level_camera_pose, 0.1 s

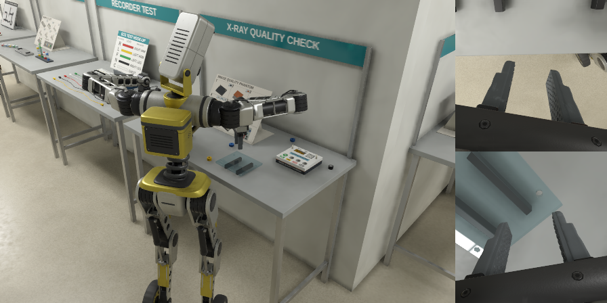R 57 892 1653, 1 100 1, -26 -1 97, 48. L -435 869 1923, 0 100 0, 51 0 -86, 38. Base. Camera 984, 0 49 87, 100 0 0
R514723663501600501474499597048 L391717731500600500551500414038 B500500500

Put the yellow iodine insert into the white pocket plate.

R497724664500600501462499592048
